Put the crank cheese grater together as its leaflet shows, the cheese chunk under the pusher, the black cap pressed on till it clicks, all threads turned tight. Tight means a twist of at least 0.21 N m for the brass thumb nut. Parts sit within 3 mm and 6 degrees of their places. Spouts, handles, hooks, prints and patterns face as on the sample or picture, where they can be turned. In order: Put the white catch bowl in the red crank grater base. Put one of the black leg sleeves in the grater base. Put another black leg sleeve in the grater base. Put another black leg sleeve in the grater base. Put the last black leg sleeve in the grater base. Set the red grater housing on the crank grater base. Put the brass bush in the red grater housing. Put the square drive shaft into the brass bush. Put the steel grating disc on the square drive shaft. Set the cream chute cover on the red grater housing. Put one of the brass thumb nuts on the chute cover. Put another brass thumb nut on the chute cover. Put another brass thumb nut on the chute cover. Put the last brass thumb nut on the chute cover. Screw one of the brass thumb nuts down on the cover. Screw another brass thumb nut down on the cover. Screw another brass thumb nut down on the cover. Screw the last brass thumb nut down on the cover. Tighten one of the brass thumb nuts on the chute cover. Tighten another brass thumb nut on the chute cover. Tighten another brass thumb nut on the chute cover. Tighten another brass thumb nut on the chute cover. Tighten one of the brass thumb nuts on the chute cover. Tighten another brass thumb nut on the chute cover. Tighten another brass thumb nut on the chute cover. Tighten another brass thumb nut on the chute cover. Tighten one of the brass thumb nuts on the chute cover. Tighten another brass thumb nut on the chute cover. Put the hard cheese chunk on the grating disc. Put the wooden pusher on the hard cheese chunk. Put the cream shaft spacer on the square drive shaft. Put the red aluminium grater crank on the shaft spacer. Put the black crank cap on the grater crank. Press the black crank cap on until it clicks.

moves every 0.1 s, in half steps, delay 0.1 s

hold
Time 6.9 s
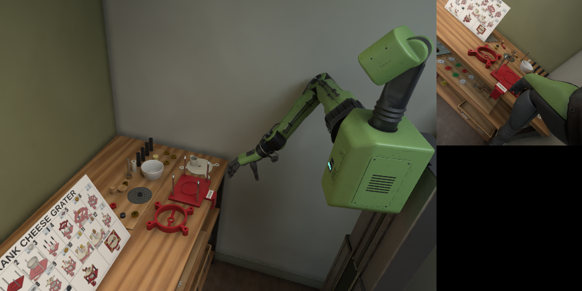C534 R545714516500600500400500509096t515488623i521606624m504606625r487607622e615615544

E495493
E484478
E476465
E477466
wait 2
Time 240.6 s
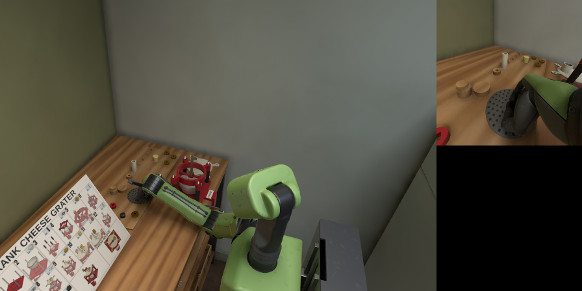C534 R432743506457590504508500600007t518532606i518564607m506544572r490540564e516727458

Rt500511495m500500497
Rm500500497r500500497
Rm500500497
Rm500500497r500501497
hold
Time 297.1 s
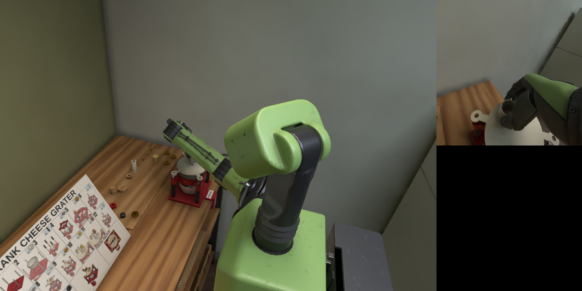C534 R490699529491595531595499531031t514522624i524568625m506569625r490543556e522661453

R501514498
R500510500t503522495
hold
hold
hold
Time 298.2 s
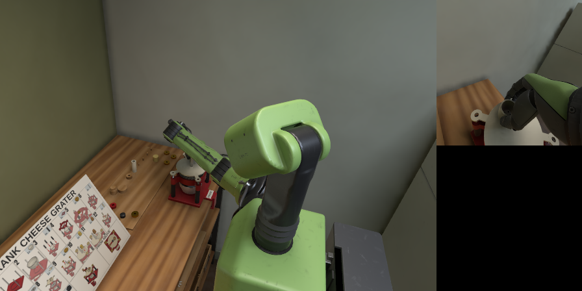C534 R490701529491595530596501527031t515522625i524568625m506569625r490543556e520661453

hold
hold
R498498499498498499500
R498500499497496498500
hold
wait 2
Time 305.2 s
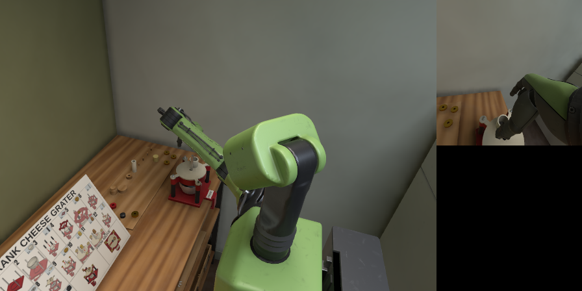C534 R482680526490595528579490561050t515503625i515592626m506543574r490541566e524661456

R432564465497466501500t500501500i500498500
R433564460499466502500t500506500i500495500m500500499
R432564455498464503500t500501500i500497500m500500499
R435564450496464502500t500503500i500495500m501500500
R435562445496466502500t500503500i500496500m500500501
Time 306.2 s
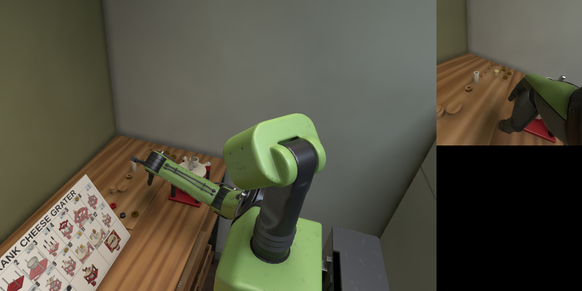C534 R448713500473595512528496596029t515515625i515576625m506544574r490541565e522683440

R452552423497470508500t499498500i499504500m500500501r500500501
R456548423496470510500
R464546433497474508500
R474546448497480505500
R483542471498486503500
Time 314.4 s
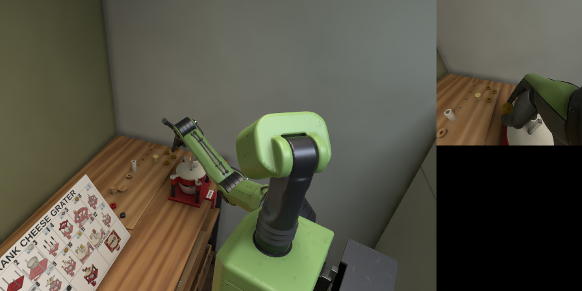C534 R471690530461591514542504591014t515527624i515567625m506544566r490542559e527670448

R534530556505496491500
R536540550504496493500i501494498m500500501
R529548537502496494500t500506499i501493498
R517544520501496496500t500507499i501492498m500500499r500500499
R507536506t501509498i502492498m500501498r500501498
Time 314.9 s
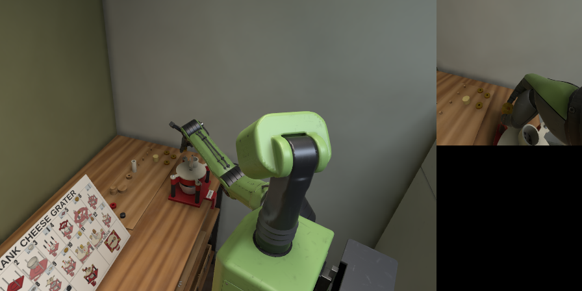C534 R479701542467593514538500592014t515526624i515566625m507544567r490542559e528667451

R502522499t501507499i501493499m500501497
Rt501504499i501496499m500500499
Rm500499501r500500501
Rm500499502
Rr500499502
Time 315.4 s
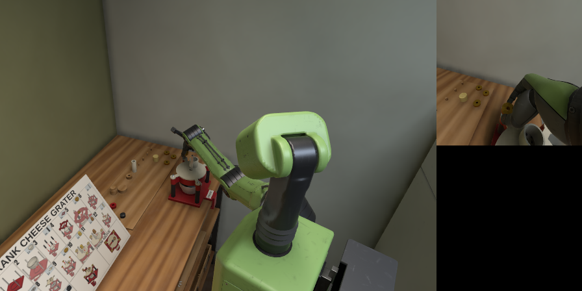C534 R479705542467593514538499593014t515526624i516566625m507544565r490543558e528668450

hold
hold
R500502500501498498500
R498506499
R498508499
R498508499500500500500
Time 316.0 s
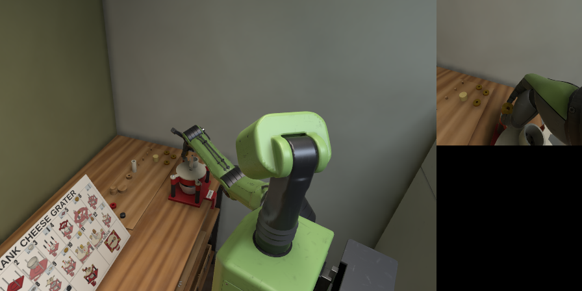C534 R479706542467594514537499593014t515526624i516566625m507544566r490542559e528668450

R500508500
R500506500
hold
hold
hold
hold
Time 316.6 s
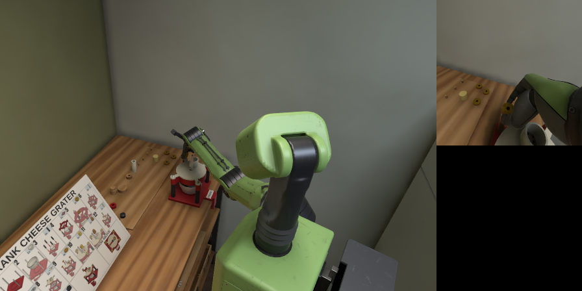C534 R479707542467593514536499593014t515526624i516566625m507544566r490542559e528668450

hold
R498502499498500499500t502505499i500496499m500500501
R498506499
R498508499
R501510498
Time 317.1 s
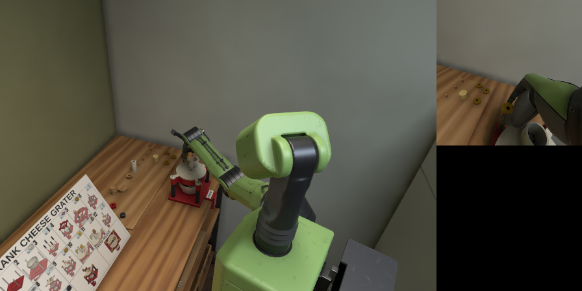C534 R479708542467594513536500593014t516527624i515567625m507544566r490542559e527668450

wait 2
R500500500
hold
Rt499503500i500497500
Rt500501500i500499500
Rt500499500i500501500
Rt500498500i500502500
Rt500497500i500503500
Rt500496500i500504500
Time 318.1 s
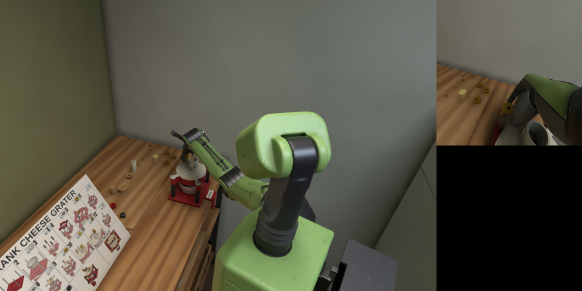C534 R479709542467594513536500593017t517525624i515569625m507544567r490542559e527668450

Rt500494500i500505500m500500503r500499503
Rt499495500i500505500m500500505r500499505
Rm500500506r500499505
Rt499498500
R498498499r500500502
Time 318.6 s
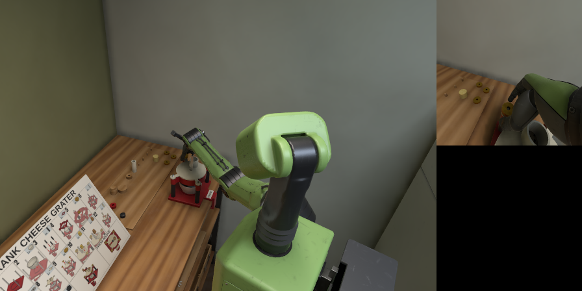C534 R479709542467594513536500593026t516519624i515575625m507544573r490540565e527668450

R498488499m500500501
R499476498
R494466492501498498500
R486466484499494496500
R470480466500486494500
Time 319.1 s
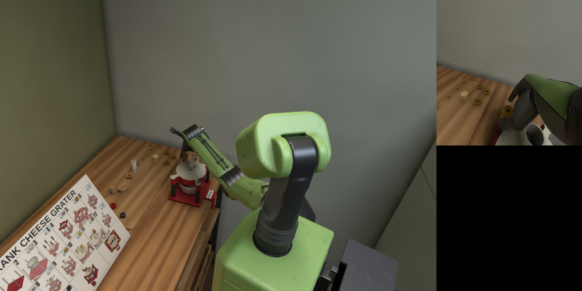C534 R478703540469594512535499594026t515518624i515575625m507544574r490541566e527668450

R455496448499478489500
R445506430499470487500
R443506421500468485500
R445508416499466487500
R450506413499466487500
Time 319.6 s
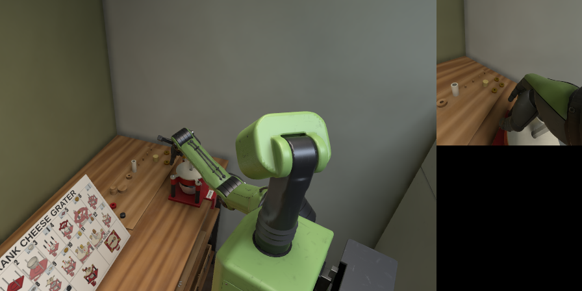C534 R466703524476597506512497599026t515518624i515575625m507544574r490541566e526674445

R456506408499466487500
R459504405499466487500
R463504402499466487500
R470502402499466489500
R475500397499466489500
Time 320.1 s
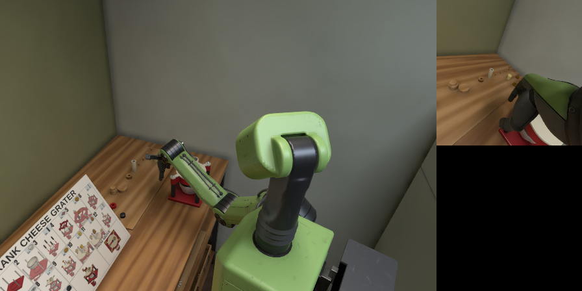C534 R456705496488599500477497597026t515518624i515575625m507544574r490541566e524686433

R482498395499466489500
R489496393501466490500
R495494393500464492500
R502492392500464492500
R508490392502466494500
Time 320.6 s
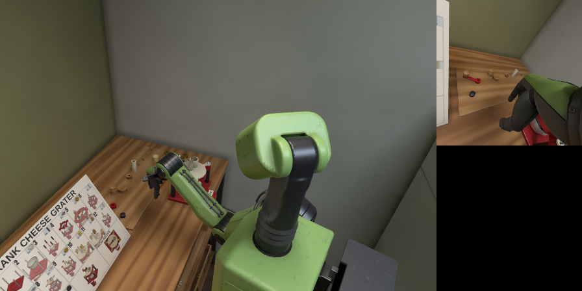C534 R454703471496600499450499587026t515518624i515575625m507544574r490541566e524694423

R516488394502466494500
R523486398502466494500
R526486410502470494500
R524488424501476496500
R520490443501482498500
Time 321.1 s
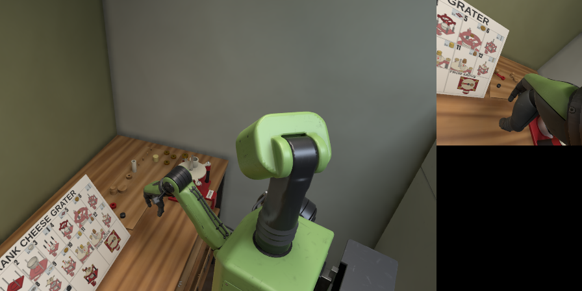C534 R461700444500600501426499567026t515518624i515575625m507544574r490541566e526703406

R515492461501488498500
R508496479
R500500492498498499500
hold
hold
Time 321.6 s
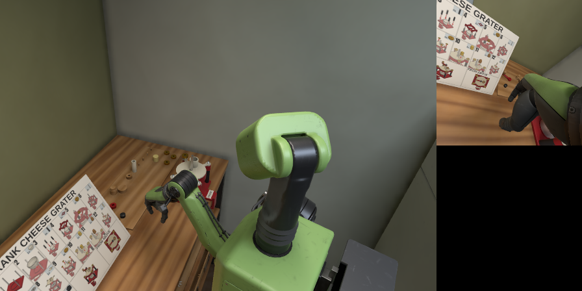C534 R463699438501600501422500562026t515518624i515575625m507544574r490541566e527704403

hold
hold
R500494500
R500484500e500484500
R500470500e502468499
R500456500e500456500
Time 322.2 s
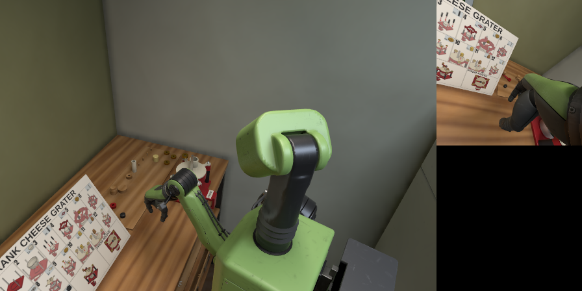C534 R463695438501600501422500562026t515518624i515575625m507544574r490541566e526700403

R500446500e495452505
R500444500e492452506
R500454500e498456501
R500460500e502458501
R500460500e502458499
